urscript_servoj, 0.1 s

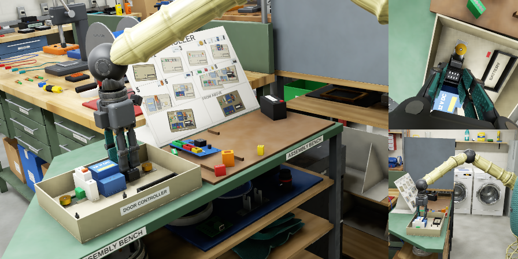R joints 121 3 43 73 -41 -64 -43, 863 73 61, 0 0 -100, -100 4 0, 34. Torso joints 541. Camera -14 570 487, 72 -59 -35, -66 -75 -10
servoj([2.1161, 0.0474, 0.7423, 1.2731, -0.7243, -1.1189, -0.7495])
rq_move(177)
set_torso([0.541])

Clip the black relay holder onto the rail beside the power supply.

servoj([2.1049, 0.0441, 0.7355, 1.2737, -0.7271, -1.1056, -0.7486])
rq_move(255)
